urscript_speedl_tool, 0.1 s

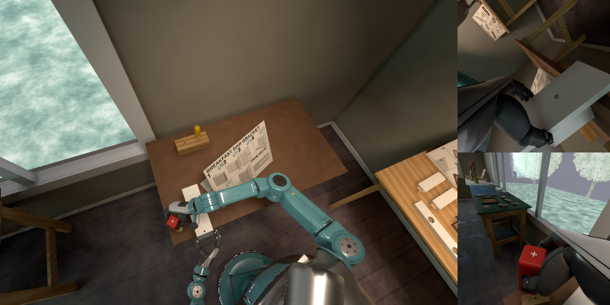R -162 927 134, -26 83 -49, -86 3 51, 35, tips 10 21 123, 19 70 125, 4 73 126. L -33 1055 102, -37 8 92, -93 0 -37, 69, tips 15 -6 124, 21 -90 125, 5 -90 125. Base. Camera 1910, 7 89 45, 100 -7 0

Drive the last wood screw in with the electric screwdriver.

speedl(in_tool([0.000, 0.000, 0.000, 0.00, 0.00, 0.00]), a=5) # right
rq_move(201) # right
set_thumb([0.000, 0.000, 0.000]) # right
set_index([0.000, 0.000, 0.000]) # right
set_middle([0.000, 0.000, 0.000]) # right
speedl(in_tool([0.000, 0.000, 0.000, 0.00, 0.00, 0.00]), a=5) # left
rq_move(110) # left
set_thumb([0.000, 0.000, 0.000]) # left
set_index([0.000, 0.000, 0.000]) # left
set_middle([0.000, 0.000, 0.000]) # left
set_base([0.000, 0.000, 0.00])
